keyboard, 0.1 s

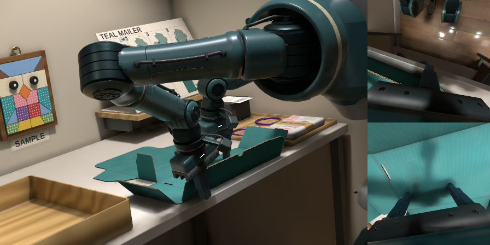R 25 478 1516, -7 99 7, -69 0 -72, 92. L -8 470 1267, 14 96 24, -67 26 -69, 0. Base. Camera 1273, -3 23 97, 99 12 0

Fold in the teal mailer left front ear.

L> a10 r3 w10
